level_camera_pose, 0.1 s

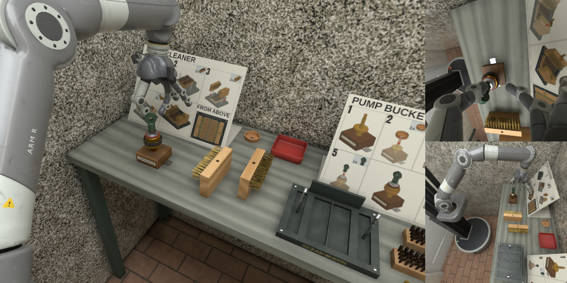R -159 424 712, -11 98 -14, 62 18 76, 37, tips 0 -30 175, 30 124 157, 0 30 178, -30 124 157. Base. Camera 586, 3 60 80, 100 -6 0
R460606428489598486562518576037t500500500i500500500m500500500r500500500 B500500500

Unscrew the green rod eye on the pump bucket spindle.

R461606421488599488570517569039t500497501
